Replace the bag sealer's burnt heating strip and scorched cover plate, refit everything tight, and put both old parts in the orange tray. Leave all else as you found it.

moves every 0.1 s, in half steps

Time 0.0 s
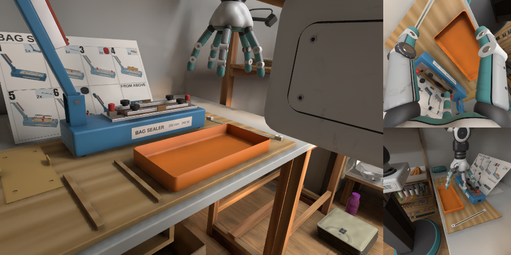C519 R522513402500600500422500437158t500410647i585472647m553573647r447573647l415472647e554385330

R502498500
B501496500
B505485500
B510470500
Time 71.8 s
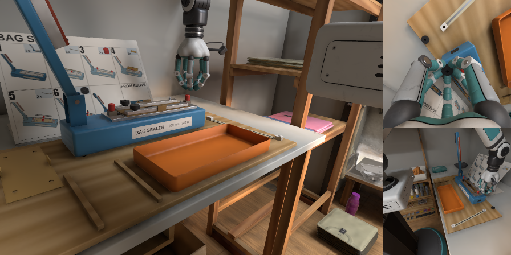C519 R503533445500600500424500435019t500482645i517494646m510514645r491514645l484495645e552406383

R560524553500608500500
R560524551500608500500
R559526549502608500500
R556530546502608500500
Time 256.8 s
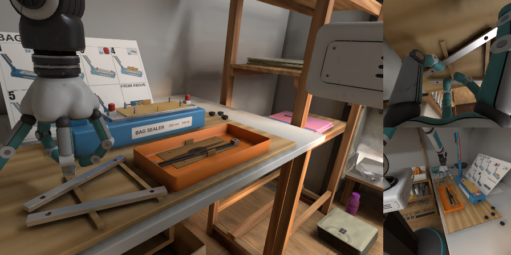C519 R452551335500600500588500453028t500478632i612464629m513517632r487518633l391465633e521413333

R502534501l496499496
R504540501l496499496
R504534499
R504522499l496498496
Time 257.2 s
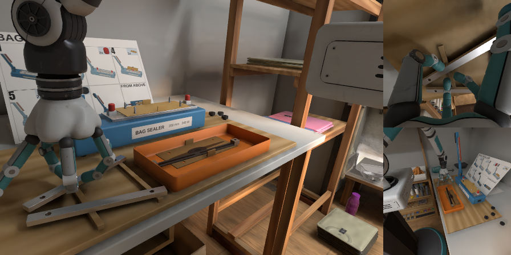C519 R452559335500600500588499453028t500478632i612464629m513517632r487518633l390465632e517418334

R502510500
hold
Rl498500498
Rt500501501m499499500r501499500l499500499
Rt500504501m497496500r503496500
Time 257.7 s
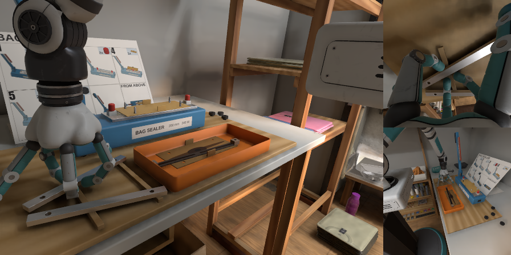C519 R452561335500600500588500453027t500479633i612464629m513517632r487517633l388464630e517419334

Rt500505500
Rt500505500m497496500r503496500
Rt500505500m497496500r503496500
Rt500505500m497496500r503496500
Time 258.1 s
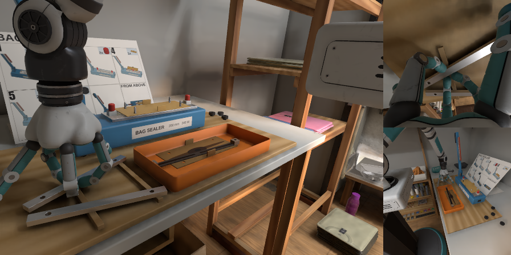C519 R452561335500600500588500453017t500484633i612464629m510513633r490513633l388464630e517419334

Rt500501499m499499499r501499499
Rt500506495i499500501m497495495r503495495l500499500
Rt500511490i497501503m494490491r506491491l503501502
Rt500515487i495502505m492487488r508488488l506502505
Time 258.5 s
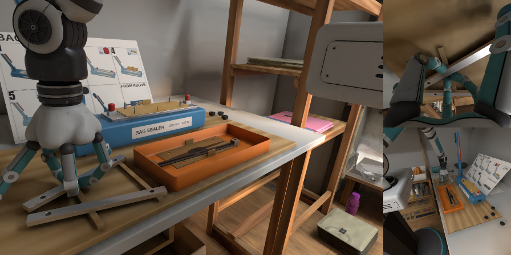C519 R452561335500600500588500453015t500485632i611464630m508513633r492513632l391464632e517419334

Ri494502505l506502505
Rt500515488i494502505m493487489r506487490l506502505
Ri494502505l506502505
Ri494502504m494487489l506502504
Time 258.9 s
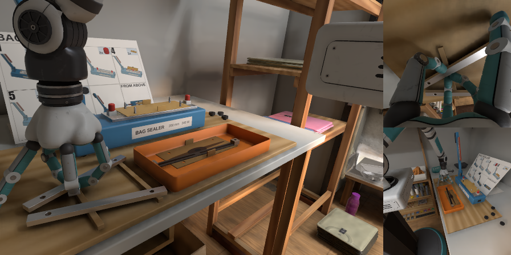C519 R452561335500600500588500453014t500485632i604466636m507513632r493513632l397467638e517419334

Ri494502504m495486489l506502504
R504496501i493502504r504487490
R504488501i493502504l505502503
R502478500i493502504
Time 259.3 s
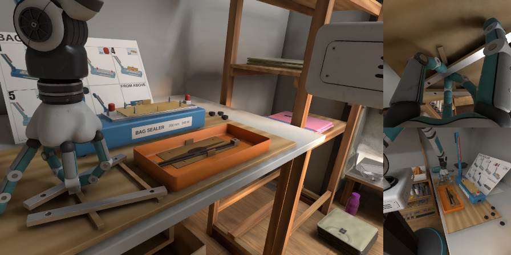C519 R452560336500600500588500453014t500485632i596469641m507513632r493513632l403469642e517418334

R502456500
R504436501i495502503m496486489r503486491l504501502
R513424511502502500500i495501503
R526426522502504500500
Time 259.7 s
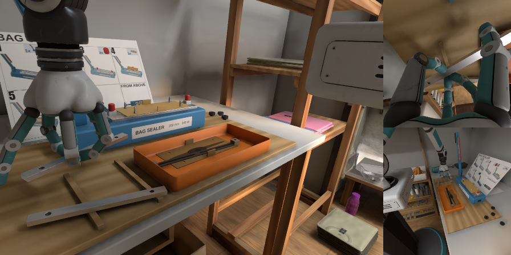C519 R454547337500600500588500452014t500485632i591471644m507513632r493513632l407470644e522411334

R543440541500506500500m496485489l503501501
R555456557500510500500
R563470571500512500500
R561478582500512498500
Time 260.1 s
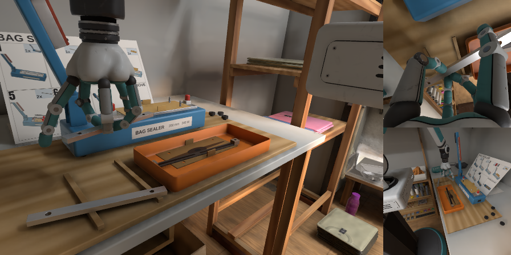C519 R465538350500600500584500446013t500485632i589471645m507513632r493513632l410471645e532401339

R549482591500512498500m497485488r502486490l501500500
R532482597500512500500
R515482603502514500500
R502482609502514500500r501485491
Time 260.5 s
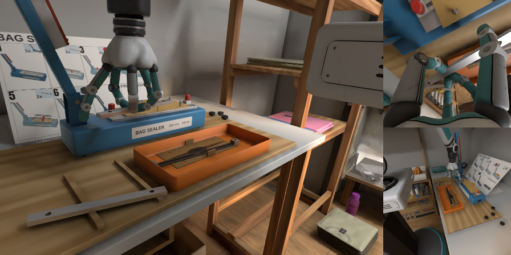C519 R470535372500600500578500438013t500485633i589471645m507513632r493513632l411471645e537398348

R496482610502514500500
R494482611502514500500
R495482608502514500500m498485489r500485491
R495484606500514500500
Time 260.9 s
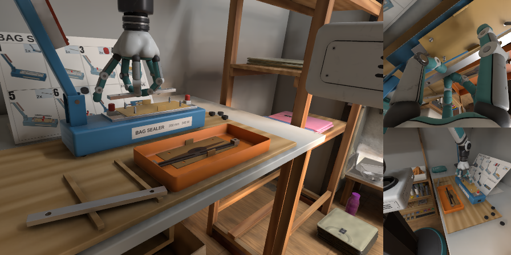C519 R468532395500600500572500430013t500485633i589471645m507512632r493512632l411471645e537402358

R495494598500512500500
R498508583502510500500
R498520558502508500500
R500526535
